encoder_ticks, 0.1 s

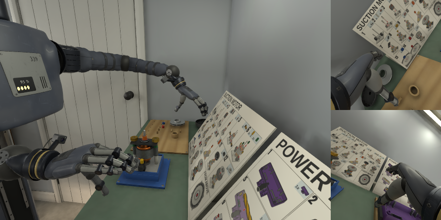R joints -30 12 -23 138 -50 -29 52, 414 -124 126, 76 11 -64, 65 -3 76, 96, tips 15 -12 123, 21 106 124, 4 106 125, -13 107 122, -28 104 102. L joints 83 69 -92 93 89 -44 -4, 581 355 132, 1 -1 -100, -89 45 -1, 96, tips 15 27 115, 21 -121 114, 4 -122 115, -13 -123 111, -29 -119 91. Torso joints 750. Base. Camera 561 -421 372, -12 95 -28, 99 12 -1
1711,2188,1788,3622,1475,1720,2640,96,15,-12,123,21,106,124,4,106,125,-13,107,122,-28,104,102,2987,2833,1002,3108,3061,1552,2008,96,15,27,115,21,-121,114,4,-122,115,-13,-123,111,-29,-119,91,750,0,0,2048

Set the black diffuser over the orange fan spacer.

1711,2188,1788,3622,1475,1719,2639,96,15,-12,123,21,106,124,4,106,125,-13,107,122,-28,104,102,2978,2816,994,3045,2944,1564,2206,96,15,29,113,21,-122,114,4,-123,115,-13,-123,111,-29,-119,91,750,0,0,2048
